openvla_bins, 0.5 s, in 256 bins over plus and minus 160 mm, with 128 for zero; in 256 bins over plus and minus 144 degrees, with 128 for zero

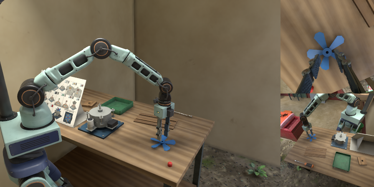R 121 220 1228, -1 92 39, 71 -27 65, 44. Base. Camera 742, 0 -92 -39

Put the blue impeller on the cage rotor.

127 134 131 128 128 128 82 128 128 128
